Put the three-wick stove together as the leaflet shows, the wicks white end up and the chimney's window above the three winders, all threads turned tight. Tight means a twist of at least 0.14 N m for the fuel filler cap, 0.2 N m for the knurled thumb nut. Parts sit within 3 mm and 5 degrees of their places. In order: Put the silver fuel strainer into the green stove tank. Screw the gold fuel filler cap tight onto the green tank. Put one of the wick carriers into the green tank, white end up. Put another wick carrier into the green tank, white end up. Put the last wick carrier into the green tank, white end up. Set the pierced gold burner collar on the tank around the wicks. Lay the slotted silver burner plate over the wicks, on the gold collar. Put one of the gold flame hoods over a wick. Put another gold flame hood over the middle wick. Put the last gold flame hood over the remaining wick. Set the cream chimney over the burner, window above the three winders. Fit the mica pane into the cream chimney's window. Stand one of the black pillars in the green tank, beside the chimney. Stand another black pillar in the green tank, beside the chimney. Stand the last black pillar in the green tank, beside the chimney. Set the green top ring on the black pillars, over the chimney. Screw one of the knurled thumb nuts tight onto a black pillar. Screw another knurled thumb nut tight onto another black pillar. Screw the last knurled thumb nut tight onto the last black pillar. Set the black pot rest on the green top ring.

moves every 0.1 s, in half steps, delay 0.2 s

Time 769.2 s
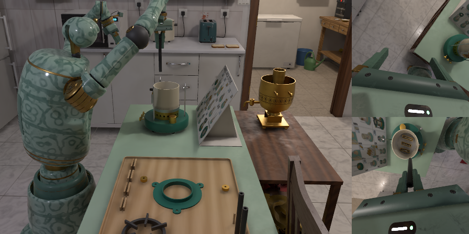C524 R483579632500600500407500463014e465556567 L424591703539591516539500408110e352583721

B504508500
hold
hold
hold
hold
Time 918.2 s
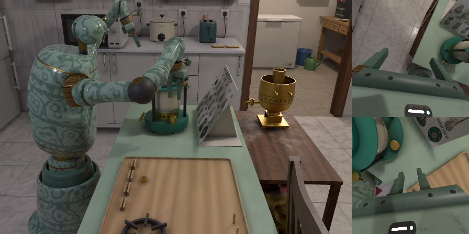C524 R501623575501600501589500454034e475592514 L449591708542590508520500402110e382583742

R471544413500462500500
R471542413500462500500
R473542413498462500500
R473542413498462500500
R473540415498462500500
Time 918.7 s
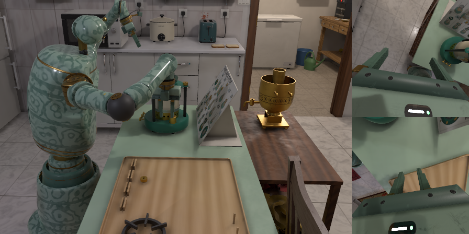C524 R494635552500600501599500489034e460599493 L449591708542591508520500402110e382583742

R473540415500462500500
R473542415500462502500
R473542415498462500500
R473542415498462500500
R473540415500462500500
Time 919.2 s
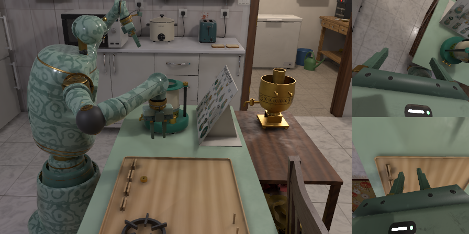C524 R487647528500600501597500526034e438604478 L449591708542590508520500402110e382583742

R473540413500462500500
R473542413498462500500
R473540417498464500500
R477534428500468498500e445504495
R481526444500474498500
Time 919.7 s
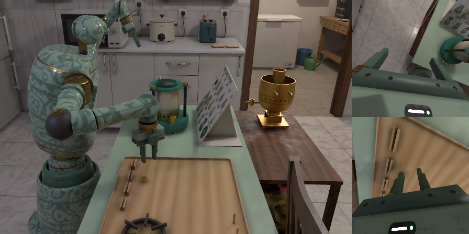C524 R479659505500600501581500558034e417606472 L449591708542590508520500402110e382583742

R490514469
R497504490498496500500
hold
hold
hold
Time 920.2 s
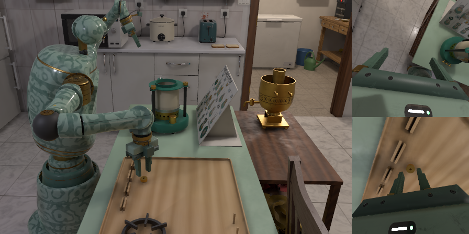C524 R476664495500600501572499570034e407606471 L449591708542590508520500402110e382583742

hold
hold
R500500502
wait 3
R498508500500500500506
R498518500
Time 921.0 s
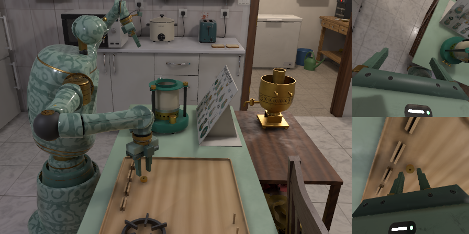C524 R476664495500600500571500570034e408606471 L449591708542590508520500402110e382583742

R498524498
R500524498
R500524500
R500524500
R498516500
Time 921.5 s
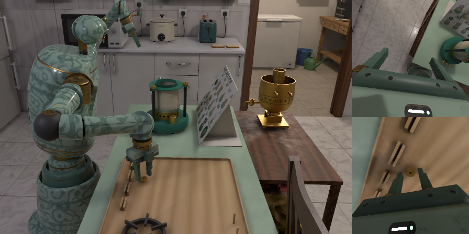C524 R476669495500600500571500570040e408606471 L449591708542590508520500402110e382583742

hold
hold
hold
R500498500500502500460
hold
hold
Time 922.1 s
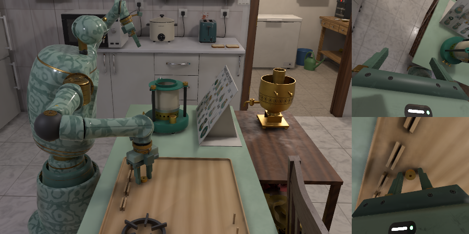C524 R476672495500600500571500570040e408606471 L449591708542590508520500402110e382583742

hold
hold
hold
R500482500500496500500
R502464502500492500500
R510440517500482500500
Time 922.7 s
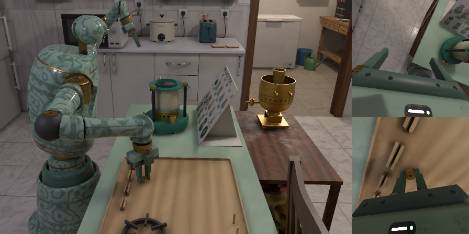C524 R476672495500600500572500570025e408606471 L449591708542590508520500402110e382583742

R522424533500474500500
R535424554500468500500
R547434570500466500500
R555444580500464502500
R557452583500464502500
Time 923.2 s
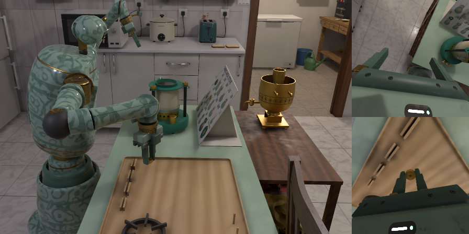C524 R482654504501600500555500584025e415605472 L449591708542590508520500402110e382583742

R555456586500464500500
R550456588500466498500e592488538
R542456593502466498500
R537454596502464500500
R527458597500464500500
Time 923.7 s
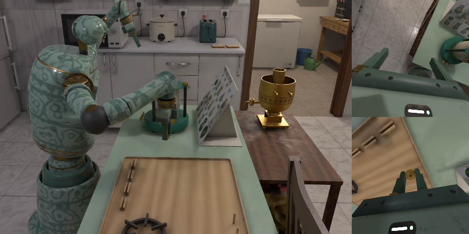C524 R495643525500600500527500596025e441604479 L449591708542590509520500402110e382583742

R519456600500466498500
R509458602502466500500
R501458603502464500500
R497460601500466500500
R493460602500466500500
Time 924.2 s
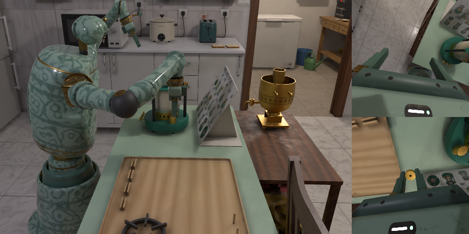C524 R502630555500600500491500600025e462597496 L449591708542590509520500402110e382583742

R489460602502464500500
R483458603502464500500
R481458601502466500500
R477458602502466500500
R473460600502464500500
